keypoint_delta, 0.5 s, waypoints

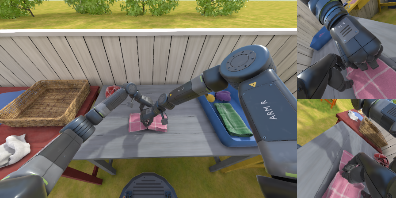R -9 563 328, 1 100 0, -100 1 1, 0, tips 16 39 125, 22 52 126, 5 52 127, -13 47 121, -28 49 109. L -10 559 424, -1 100 0, -100 -1 2, 42, tips 15 -18 124, 21 -75 125, 4 -76 125, -12 -76 122, -28 -78 109. Base. Head 0 43. Camera 1383, 0 71 70, 100 0 0

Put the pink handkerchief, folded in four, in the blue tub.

R500500500t504536481i497477489m500487493r500500500l500501500 L498528497496500500505501500t500501500i500500500m500500500l500501500 B500500500
